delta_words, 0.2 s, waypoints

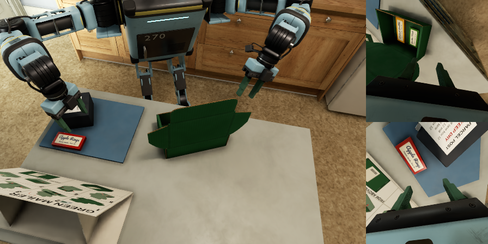R -343 686 502, 14 99 -5, 40 -1 92, 78. L 249 649 606, -35 89 -31, 87 42 23, 50. Base. Camera 1714, 3 81 59, 100 -3 0

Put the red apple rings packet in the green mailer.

R left 53 down 1 near 16 ccw 12 L right 0 B500500500
